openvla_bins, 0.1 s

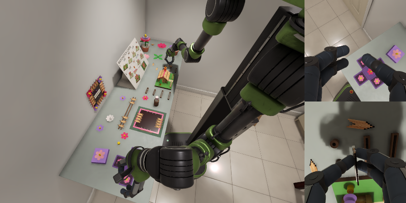R 175 -405 1417, -4 61 79, 96 23 -14, 0, tips 0 -8 144, 12 7 146, -12 7 146. L -91 264 441, -47 75 47, -59 -66 47, 20, tips 0 19 145, 12 -18 147, -12 -18 147. Base. Camera 935, 5 -61 -79

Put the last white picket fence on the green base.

129 129 125 128 128 128 1 128 128 128 128 128 128 128 128 128 128 128 128 128 128 128 40 128 128 128 128 128 128 128 128 128 128 128 128
